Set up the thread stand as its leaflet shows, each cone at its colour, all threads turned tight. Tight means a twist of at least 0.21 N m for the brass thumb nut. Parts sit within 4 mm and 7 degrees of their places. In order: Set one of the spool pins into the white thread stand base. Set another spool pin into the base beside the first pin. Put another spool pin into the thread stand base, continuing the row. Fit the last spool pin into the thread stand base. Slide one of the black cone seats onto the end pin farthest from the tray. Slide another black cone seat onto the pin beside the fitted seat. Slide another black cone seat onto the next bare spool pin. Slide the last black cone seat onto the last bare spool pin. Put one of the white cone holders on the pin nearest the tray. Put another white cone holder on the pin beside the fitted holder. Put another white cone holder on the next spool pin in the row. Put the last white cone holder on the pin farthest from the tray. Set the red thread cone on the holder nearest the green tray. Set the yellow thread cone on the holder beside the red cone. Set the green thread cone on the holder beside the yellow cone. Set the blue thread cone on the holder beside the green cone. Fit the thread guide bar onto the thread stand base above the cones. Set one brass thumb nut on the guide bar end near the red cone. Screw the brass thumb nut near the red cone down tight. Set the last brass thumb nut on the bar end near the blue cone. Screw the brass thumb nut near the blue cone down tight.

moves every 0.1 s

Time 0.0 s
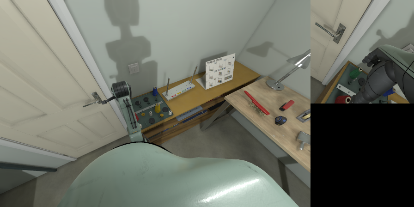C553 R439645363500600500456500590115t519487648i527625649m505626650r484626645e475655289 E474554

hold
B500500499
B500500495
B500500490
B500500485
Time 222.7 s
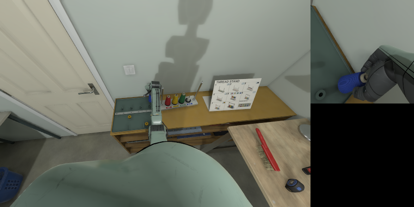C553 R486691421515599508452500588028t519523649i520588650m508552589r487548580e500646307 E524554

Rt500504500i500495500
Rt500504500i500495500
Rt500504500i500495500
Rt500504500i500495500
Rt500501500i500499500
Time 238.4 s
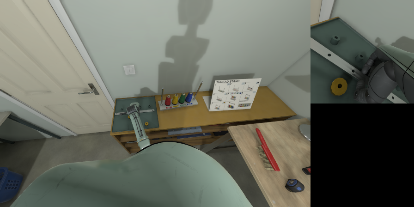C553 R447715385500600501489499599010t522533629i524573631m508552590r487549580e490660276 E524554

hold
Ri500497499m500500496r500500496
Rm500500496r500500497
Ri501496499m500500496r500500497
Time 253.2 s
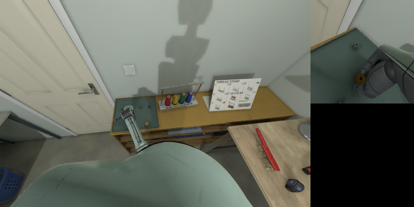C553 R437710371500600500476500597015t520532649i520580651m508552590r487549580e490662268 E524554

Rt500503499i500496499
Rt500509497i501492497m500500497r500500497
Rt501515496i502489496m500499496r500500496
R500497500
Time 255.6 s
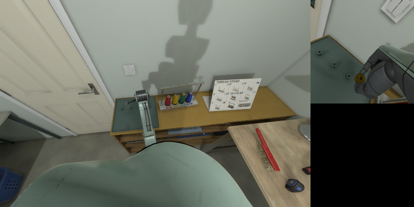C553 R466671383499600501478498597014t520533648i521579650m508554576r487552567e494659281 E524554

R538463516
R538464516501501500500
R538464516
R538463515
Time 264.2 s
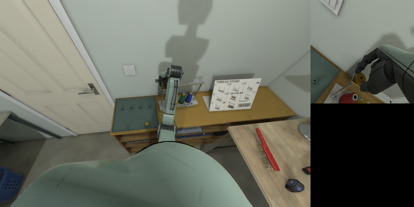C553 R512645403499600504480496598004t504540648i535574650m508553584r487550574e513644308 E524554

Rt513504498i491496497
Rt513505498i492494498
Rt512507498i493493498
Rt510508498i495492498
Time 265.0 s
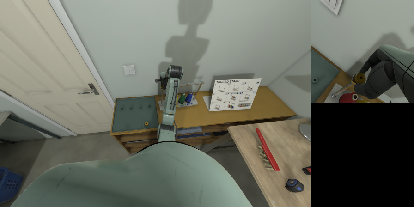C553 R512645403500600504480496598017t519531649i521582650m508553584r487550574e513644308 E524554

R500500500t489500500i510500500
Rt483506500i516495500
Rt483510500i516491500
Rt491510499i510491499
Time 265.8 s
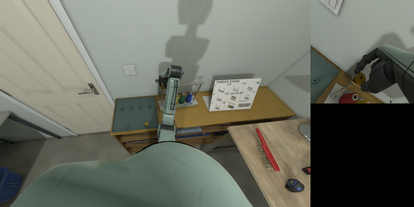C553 R512645403500600503480496598001t502542648i538572650m508553584r487550574e513644308 E524554

Rt508504500i495495498
Rt510504500i494496498
Rt511503499i493496498
Rt512504499i492496498
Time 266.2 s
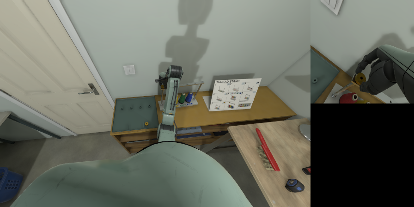C553 R512645403500600503480496598006t505539649i533575650m508553584r487550574e513644308 E524554

Rt513505498i492495498
Rt513506498i492494498
Rt511507498i493493498
Rt509508498
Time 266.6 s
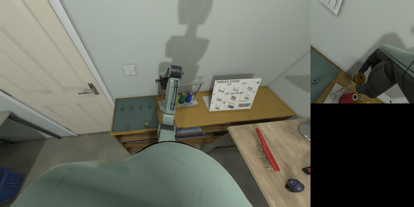C553 R513645403500600503480496598013t516534649i523579650m508553584r487550574e513644308 E524554

Rt503498499i497502499
Rt502496499i500505499
Rt499496500i501505500
Rt493498500i508502500
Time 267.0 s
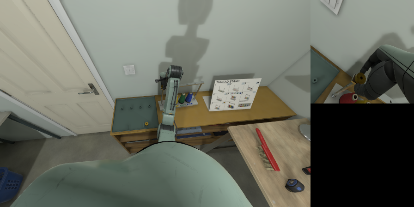C553 R512645403500600503480496598018t519531648i521583650m508553584r487550574e513644308 E524554

R500500500t485503500i514497500
Rt482508500i517492500
Rt486510500i512491500
Rt495510500i504491500
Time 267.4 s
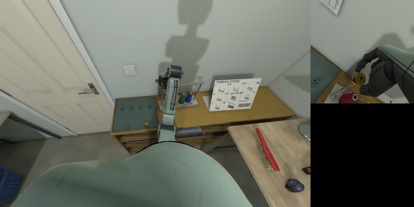C553 R512645403500600503480496598010t501536648i539577650m508553584r487550574e513644308 E524554

Rt504511500i497490499
Rt508510499i494490498
Rt509506500i496493499
Rt509504499i496495498
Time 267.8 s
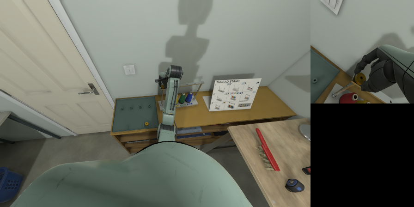C553 R512645403500600504480496598001t502543648i537572650m508553584r487550574e513644308 E524554

Rt510503500i495495498
Rt511503499i493496497
Rt512503499i492496498
Rt512504498i491495497
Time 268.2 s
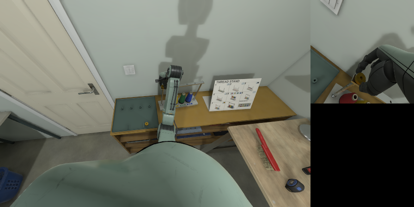C553 R512645403500600503480496598007t507538648i532576650m508553584r487550574e513644308 E524554

Rt513505498i492494498
Rt512507498i493493498
Rt510508498i495493498
Rt505499500i496501500
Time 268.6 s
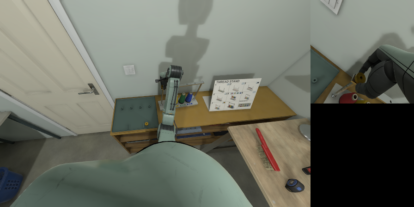C553 R512645403500600503480497598013t517534648i522579650m508553584r487550574e512644308 E524554

Rt503496500i499504500
Rt501496500i500505500
Rt496497500i505503500
Rt488501500i512499500
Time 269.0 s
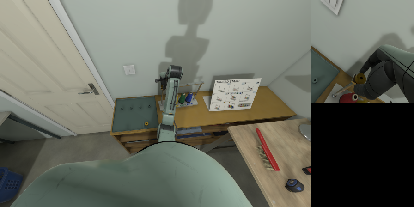C553 R512645403500600504480496598019t519530649i522583650m508553584r487550574e513644308 E524554

Rt482507500i516494500
Rt483510499i515491499
Rt492510499i508491499
Rt501510500i500491499
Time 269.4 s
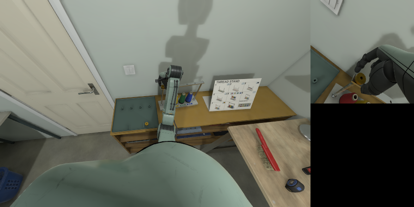C553 R512645403500600503480496598007t499538648i540575650m508553584r487550574e513644308 E524554

Rt507510500i495490499
Rt509506500i494492498
Ri495494499
Rt509504500i495495498
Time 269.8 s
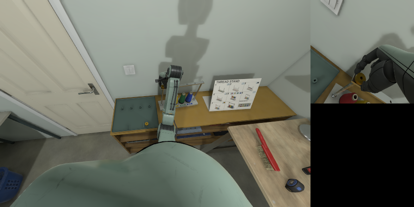C553 R512645403500600504480496598002t502542648i537572650m508553584r487550574e513644308 E524554

Rt510504499i494496498
Rt511504499i493496498
Rt513504498i492496497
Rt513505498i492495497
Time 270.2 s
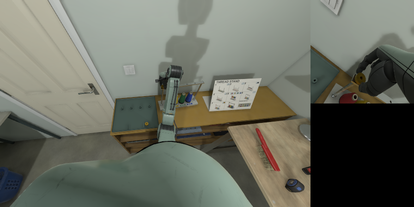C553 R512645403500600504480496598008t508537648i531576651m508553584r487550574e513644308 E524554

Rt512506498i492494498
Rt511508498i494493498
Rt506499500i495501500
Rt504497500i498503500
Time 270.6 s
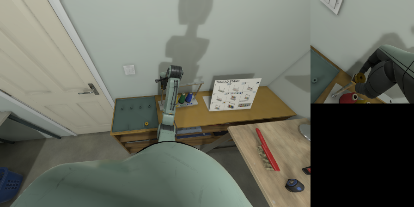C553 R513645403500600503480496598013t518534649i522579650m508553584r487550574e513644308 E524554

Rt502495500i499505500
Rt498497500i502504500
Rt491500500i509501500
Rt484505500i515495500
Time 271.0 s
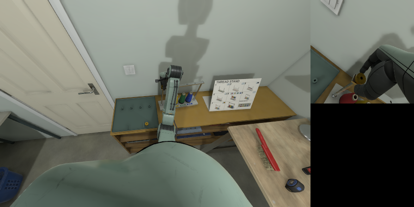C553 R512645403500600503480496598020t516530649i524584650m508553584r487550574e513644308 E524554

Rt483509500i517491500
Rt488510499i511491499
Rt497510499i503491499
Rt505510499i496491498
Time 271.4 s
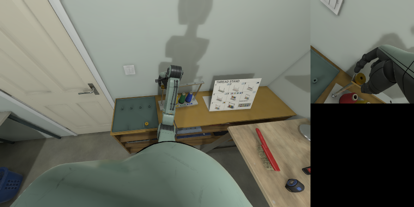C553 R512645403500600503480496598004t500540648i540574650m508553584r487550574e513644308 E524554

Rt508510499i494490498
Rt508505500i495494499
Rt508504500i495495499
R500501500t510503500i494496498
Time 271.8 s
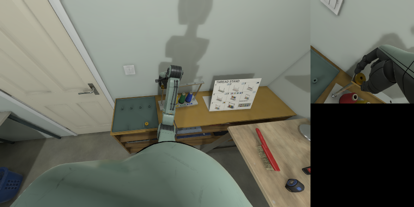C553 R512645403500600504480496598002t503541648i537572650m508553584r487550574e513644308 E524554

Rt511503499i493496498
R500501500499500500500t512504499i492496498
Rt513504498i492495497
Rt513506498i493494497
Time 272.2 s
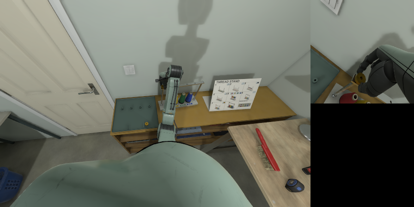C553 R512645403499600503480497598010t510536649i529577650m508553584r487550574e513644308 E524554

Rt512507498i494493498
Ri495493498
Rt504499500i496502500
Rt502496500i498505500
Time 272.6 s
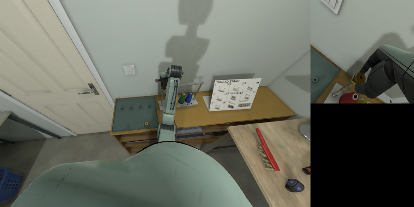C553 R512645403499600503480497598014t518534649i521579650m508553584r487550574e513644308 E524554

Rt501496500i501505500
Rt495498500i506503500
Rt487502500i513498500
Rt482507500i517492500
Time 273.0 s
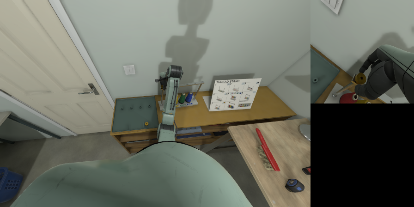C553 R512645403499600503480497598019t514530649i527583650m508553584r487550574e513644308 E524554

Rt485509500i515491500
Rt493510499i506491499
Rt502510499i498491499
Rt508511499i494490498
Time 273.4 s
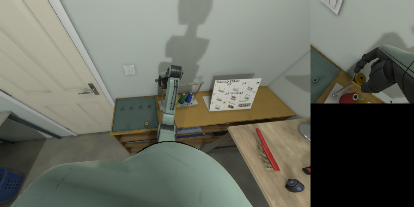C553 R512645403500600503480497598003t500541648i539572650m508553584r487550574e513644308 E524554

Rt509506500i495493499
hold
Rt509503500i495495498
Rt510503499i494496498
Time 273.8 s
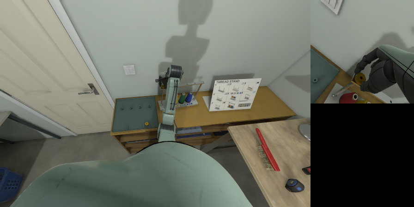C553 R512645403499600503480497598003t503541648i537572650m508553584r487550574e513644308 E524554

Rt511503498i492496497
Rt512504498i491496497
Rt513505498i491495497
Rt513507498i493494498
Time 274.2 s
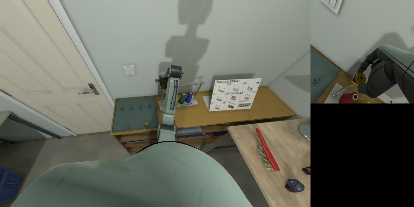C553 R512645403499600503480497598011t511535648i527578650m508553584r487550574e513644308 E524554

R500499499t511508498i495493498
Rt505499500i496501500
Rt503497500i498503500
Rt501495500i499505500
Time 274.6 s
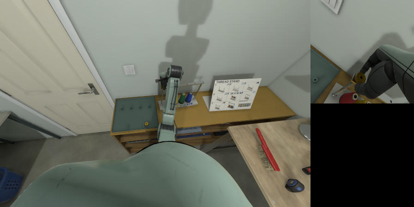C553 R512645403499600503480497598015t518533648i521581650m508553584r487550574e513644308 E524554

Rt498497500i504503500
R500500500t490500500i511500500
Rt483506500i516495500
Rt483510500i516491500
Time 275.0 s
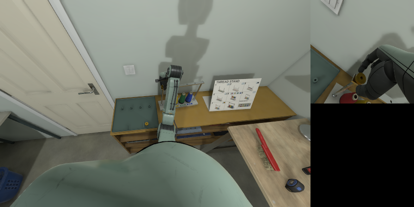C553 R512645403499600503480497598017t510531649i531582650m508553584r487550574e513644308 E524554

Rt490510500i509491500
Rt499510499i501491499
Rt506510499i495490498
Rt508509499i494491498
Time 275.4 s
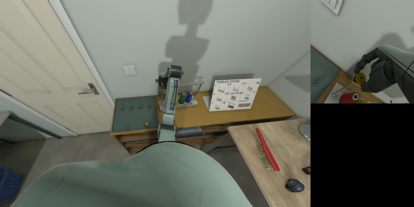C553 R512645403500600503480497598001t501542648i538572650m508553584r487550574e513644308 E524554

Rt508505500i495494499
Rt509504500i495495498
Rt510503500i494496498
Rt511503499i493496498
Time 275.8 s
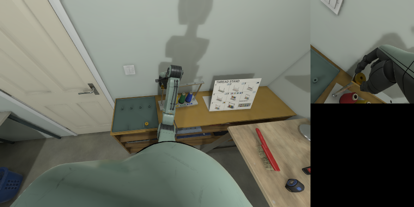C553 R512645403499600503480497598004t504540648i535574650m508553584r487550574e513644308 E524554

Rt512503498i492496497
Rt513504498i492495498
Rt512506498i492494498
Rt511507498i494493498
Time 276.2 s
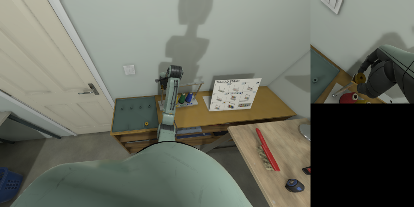C553 R512645403499600503480497598012t513535648i526578650m508553584r487550574e513644308 E524554

Rt509508498i496492498
Rt504498500i498502500
Rt502495500i499505500
Rt499496500i501505500
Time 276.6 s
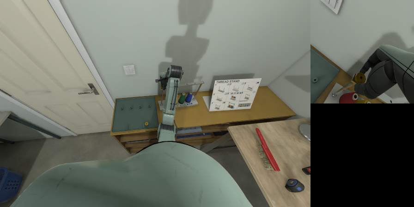C553 R512645403499600503480497598016t519532648i521581650m508553584r487550574e513644308 E524554

Rt492498500i507502500
Rt485504500i514497500
Rt482508500i517492500
Rt487510499i513490499
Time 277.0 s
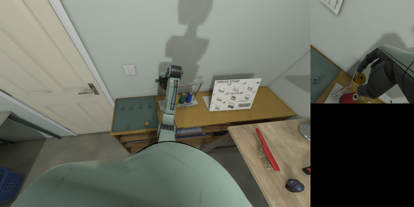C553 R512645403499600503480497598015t505533649i534580650m508553584r487550574e513644308 E524554

Rt496510499i505491499
Rt504510499i497491498
Rt508510499i494490498
Rt508506500i495494499
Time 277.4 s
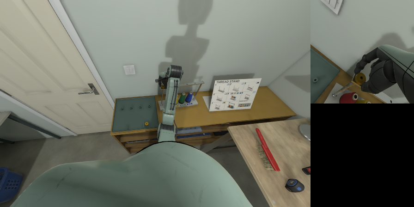C553 R512645403500600503480497598001t502542648i538571649m508553584r487550574e513644308 E524554

Rt508504500i495495499
Rt509503500i494496498
Rt510503499i493496498
Rt512504499i493496498
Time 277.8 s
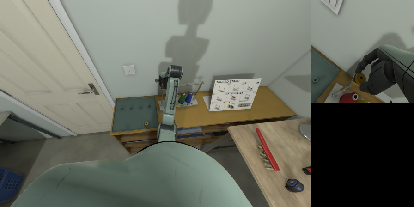C553 R512645403499600503480497598006t505539648i534574650m508553584r487550574e513644308 E524554

Rt512505498i492495498
Rt512506498i492495498
Rt512507498i493493498
Rt510508498i495492498
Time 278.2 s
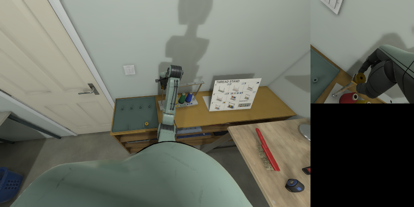C553 R512645403499600503480497598012t515535648i524579650m508553584r487550574e513644308 E524554

Rt505499500i497501500
Rt502496500i498504500
Rt501495499i500505499
Rt496497499i505503499
